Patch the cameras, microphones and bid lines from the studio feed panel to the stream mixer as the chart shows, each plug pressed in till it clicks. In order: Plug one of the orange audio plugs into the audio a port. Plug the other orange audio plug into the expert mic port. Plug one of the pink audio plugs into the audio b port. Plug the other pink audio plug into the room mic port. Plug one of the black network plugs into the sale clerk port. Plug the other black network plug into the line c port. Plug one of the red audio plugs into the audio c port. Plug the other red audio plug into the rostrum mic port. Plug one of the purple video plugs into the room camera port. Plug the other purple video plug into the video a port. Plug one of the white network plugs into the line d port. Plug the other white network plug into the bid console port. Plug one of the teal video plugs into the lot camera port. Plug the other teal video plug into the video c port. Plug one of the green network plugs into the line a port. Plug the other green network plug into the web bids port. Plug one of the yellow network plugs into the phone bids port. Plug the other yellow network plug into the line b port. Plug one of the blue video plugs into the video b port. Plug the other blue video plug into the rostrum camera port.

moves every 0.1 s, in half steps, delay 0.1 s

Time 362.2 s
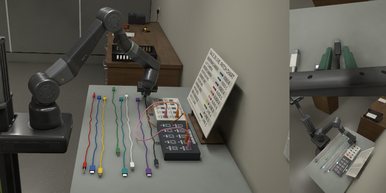C523 R508692719494569573600500508025e460575655

R498506504
R497506506
R498508504
R500508504
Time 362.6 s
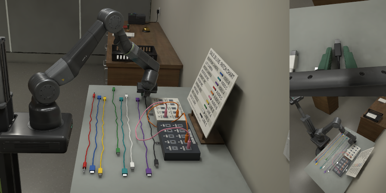C523 R508694720494569573600500508025e461577656

R500504502
hold
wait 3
R498498498500500500475
hold
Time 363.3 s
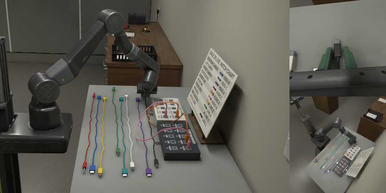C523 R508695721494569573600500508025e462578657

hold
hold
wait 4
R498484498
R498466496
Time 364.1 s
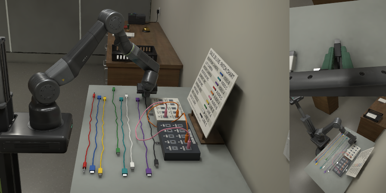C523 R508695721494569572600500508015e462578657

R503444486494500499500
R509426471484500499500
R515412447470500497500
R522410426456500494500
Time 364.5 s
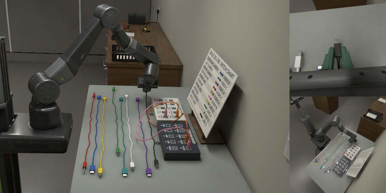C523 R509685718494572569600501508015e455570654

R528418412448498494500
R532430404442500495500
R535448395436500495500
R538462387432500494500
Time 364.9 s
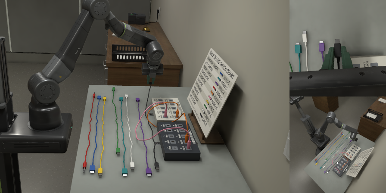C523 R515667700497592539600500509015e445561649

R540476381428500494500
R541482377424500494500
R541484375422500493500
R538484381424498492500
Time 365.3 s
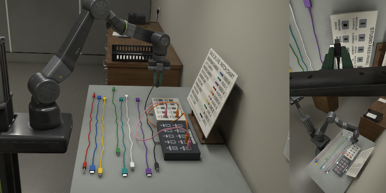C523 R524661675500599489600501508015e446562651

R533496398434498492500
R525514420444500495500
R514540449458500496500
R506560474472500498500
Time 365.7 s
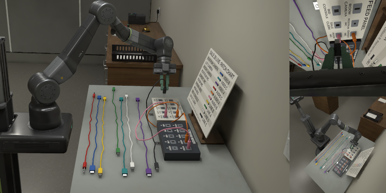C523 R531660654505583444600500508015e453569655

R501566492482498498500
R498564498490498499500
R496550498496500500500
R498532498
